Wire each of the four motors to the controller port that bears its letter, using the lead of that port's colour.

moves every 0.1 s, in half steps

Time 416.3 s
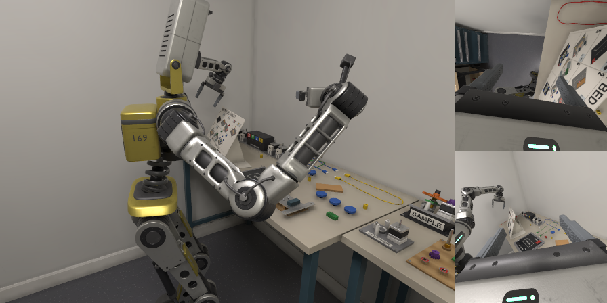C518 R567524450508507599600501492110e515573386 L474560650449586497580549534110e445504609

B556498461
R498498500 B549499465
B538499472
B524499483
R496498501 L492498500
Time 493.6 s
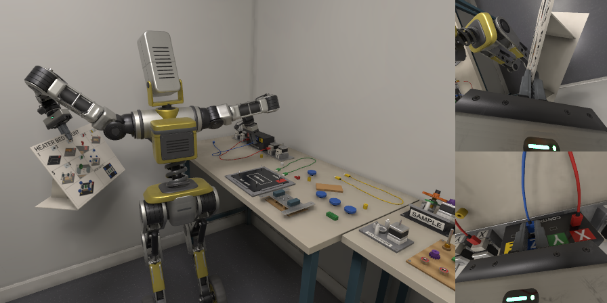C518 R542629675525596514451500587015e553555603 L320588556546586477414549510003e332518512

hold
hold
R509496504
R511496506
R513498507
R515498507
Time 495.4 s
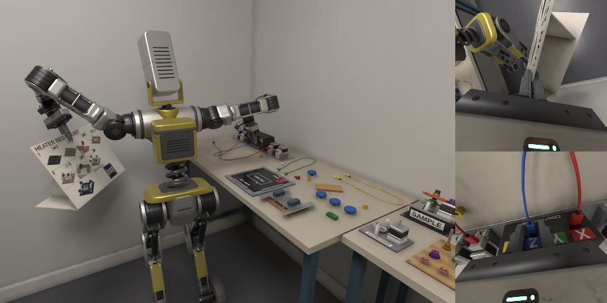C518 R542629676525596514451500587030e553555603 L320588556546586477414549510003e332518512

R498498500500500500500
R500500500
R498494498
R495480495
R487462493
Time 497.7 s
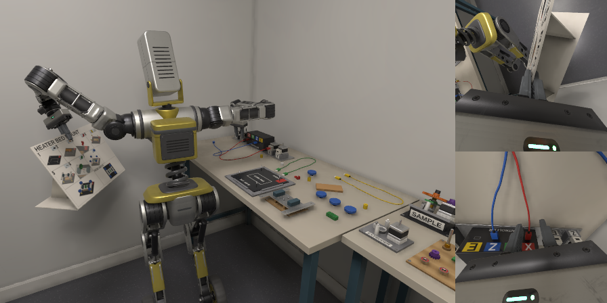C518 R517623689510597524419494558034e551565613 L320588556546586477414549510003e332518512

R386516579510438500500e459548577
R379506576513436497500e450536577
R380494572515438495500e445524572
R388486561516444491500e447512562
R401482548514452491500e449500554
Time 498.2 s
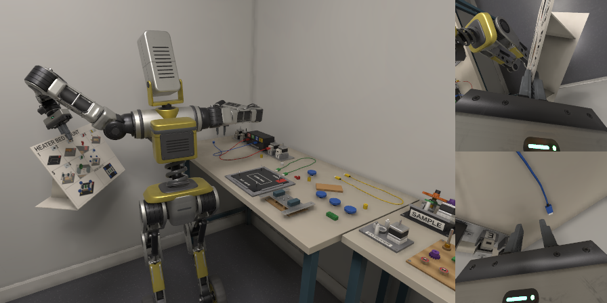C518 R486622708498593537400495506034e537574633 L320588556546586477414549510003e332518512

R420480536512460490500
R445484525510472494500
R470492514505486497500
R491496504502496498500
R498500500
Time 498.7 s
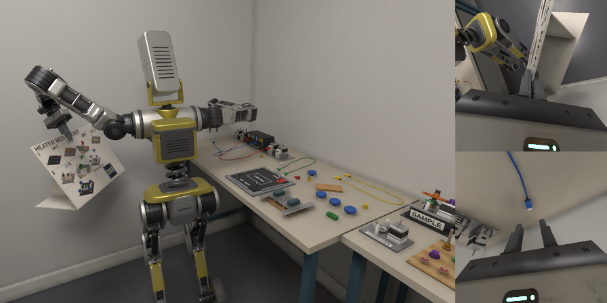C518 R476619712495591542401500488034e530574639 L320588557546586477414549510003e332518512

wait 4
R502500500
hold
hold
R502522502500502500500
R501542506
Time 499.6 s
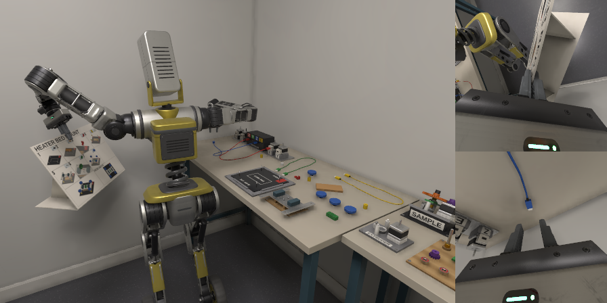C518 R476621712496591542401500489034e530575639 L320588556546586477414549510003e332518512

R501542506500502502500
R499528504
R500514502502502500500
hold
hold
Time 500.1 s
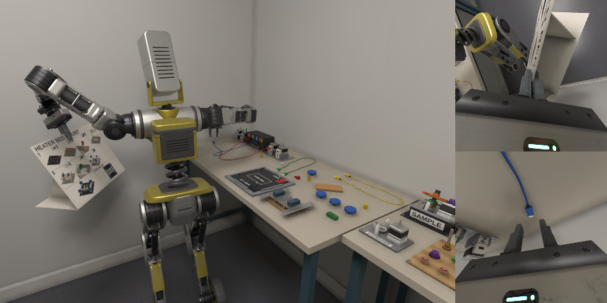C518 R476628714496590543400500490034e530577639 L320588556546586477414549510003e332518512

hold
hold
R500514500498500500494
R500530500
R500540500500500500500
R500538500
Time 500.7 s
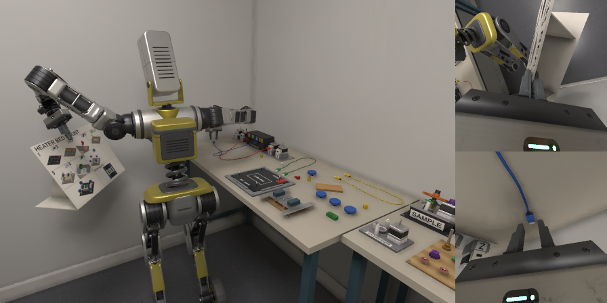C518 R476634713496591542400500490028e529578640 L320588556546586477414549510003e332518512

R500532500
R500524500
R500516500
R500508498
hold
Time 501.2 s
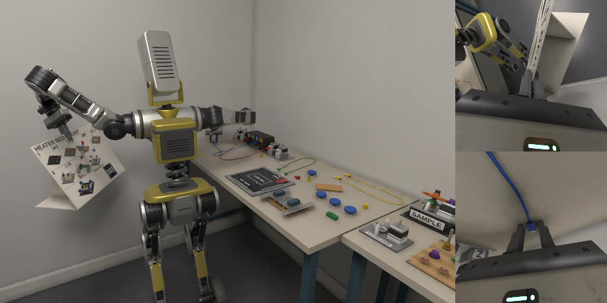C518 R476639713496591542400500490028e529580640 L320588556546586477414549510003e332518512

hold
R500500500500500500472
hold
hold
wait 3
R500484498
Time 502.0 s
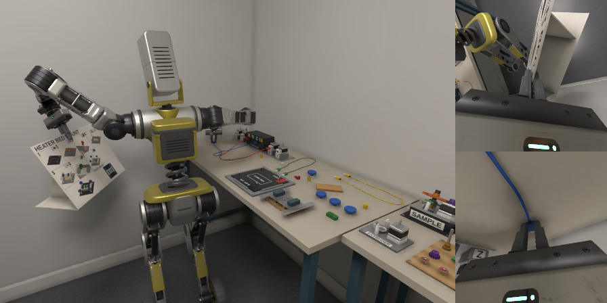C518 R476639713496591542400500490015e529580640 L320588556546586477414549510003e332518512

R503464497500502500500
R505444497498506500500
R509436498498512502500
R516442503496522501500
R523456509494532501500
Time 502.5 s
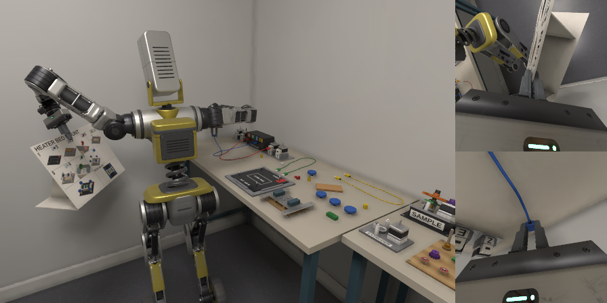C518 R478626713499591541400499500015e530576640 L320588556546586477414549510003e332518512

R524472513496536501500
R523486515496536501500e485486513
R523490515496536501500e485490511
R523488515498536500500
R522488513498536500500
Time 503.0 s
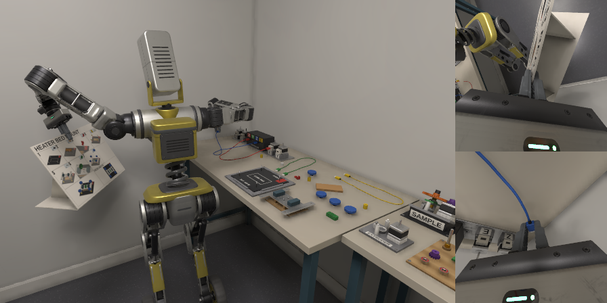C518 R484621717511593535406499533015e525574643 L320588556546586477414549510003e332518512

R522486513498536500500
R520486513500536500500
R522488513500536498500
R521490515501534496500
R521494515501534496500
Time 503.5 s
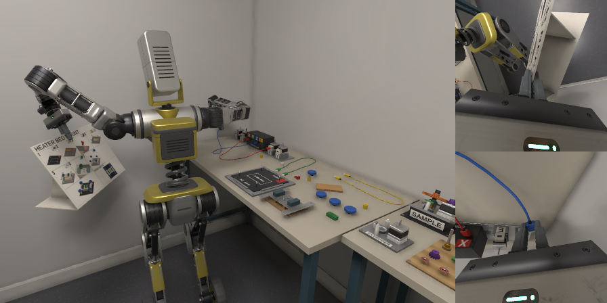C518 R490617720523593529422500562015e520573646 L320588556546586477414549510003e332518512

R522496513503536497500
R525500516505536497500
R535514520505534495500
R540530525505532495500
R540542523503524497500
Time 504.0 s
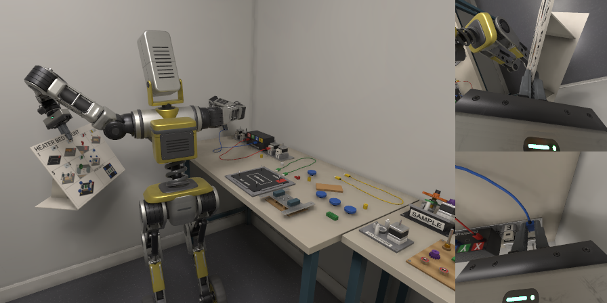C518 R498620725535591523446500584015e514574650 L320588556546586477414549510003e332518512

R533546519502512498500
R524538513502504498500
R516526510
R509514504
hold
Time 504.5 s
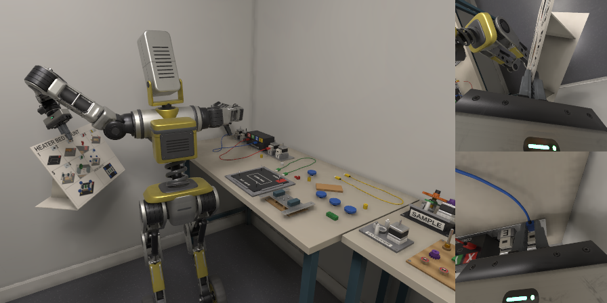C518 R504629729537590522451499587015e512577650 L320588556546586477414549510003e332518512

hold
hold
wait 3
R506498499
R513498497498502502500
R516498500
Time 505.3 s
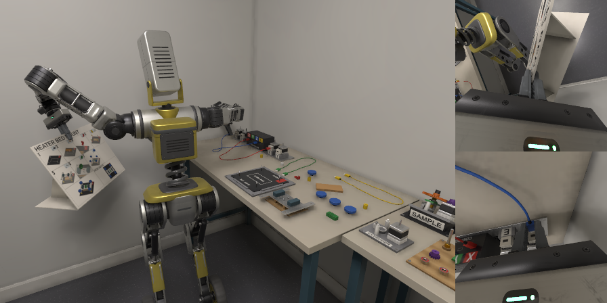C518 R506628728537591520451500587015e512577650 L320588556546586477414549510003e332518512

R516498501
R516500503
R513500507
R511500506
R507500506
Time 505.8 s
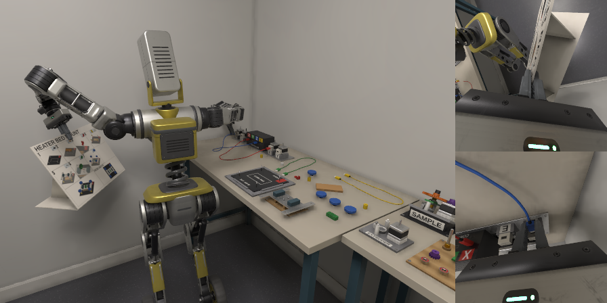C518 R509628729536591520451500587015e513576650 L320588557546586477414549510003e332518512

R507500504
R507500504
R509500504
R513498505
hold
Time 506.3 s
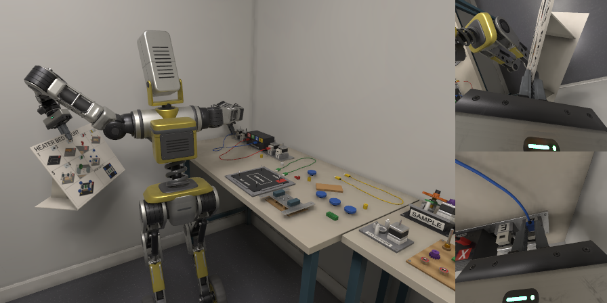C518 R510628730535591520451500587015e512576650 L320588556546586477414549510003e332518512

R512498503
hold
hold
R515498505
R517498508
R519498508
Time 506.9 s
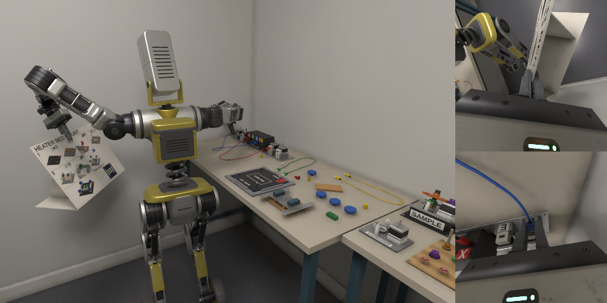C518 R511628730535592519451500587015e511576650 L320588556546586477414549510003e332518512

hold
R517500508
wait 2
R519498508
hold
R521498509505502495500
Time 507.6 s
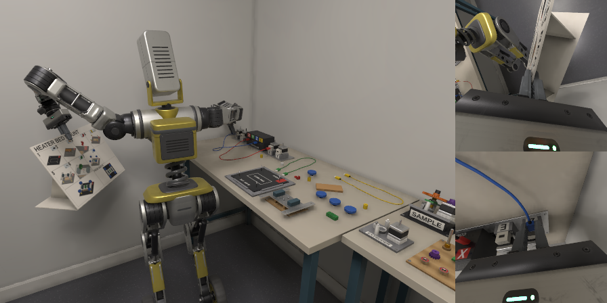C518 R511628731534592519451500587015e511576651 L320588556546586477414549510003e332518512

hold
hold
R509500504
R498500498503500495500
R488500491503498497500
R478498487
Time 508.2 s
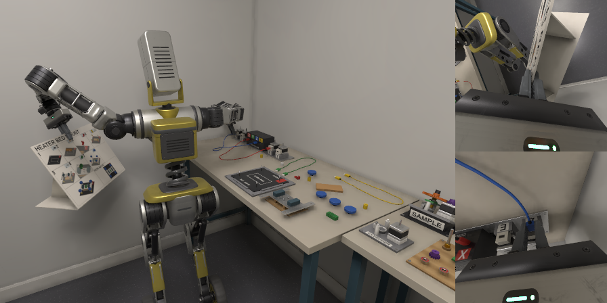C518 R511628730537591521451499587015e513576650 L321588557546586477414549510003e332518512

R468498489
R472500498
R483502502
hold
hold
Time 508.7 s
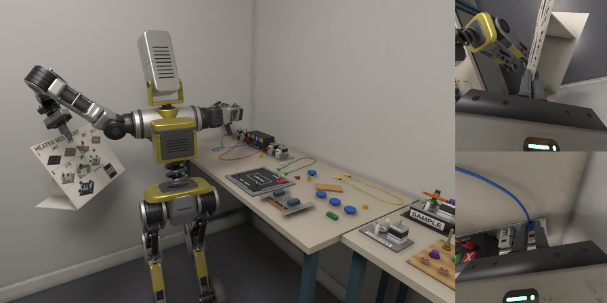C518 R505628729536591521451500587015e511576650 L320588556546586477414549510003e332518512

R500500500
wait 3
R509500498
R517502496
R519502498
R516500503
R513500507
